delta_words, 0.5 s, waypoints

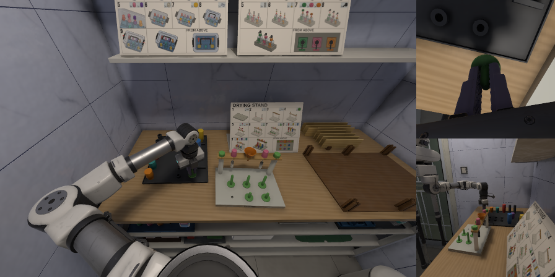R -75 544 406, 0 100 1, 88 0 48, 11. Base. Camera 637, 0 65 76, 100 0 0

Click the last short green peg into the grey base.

R right 139 down 14 near 74 cw 22 close 11
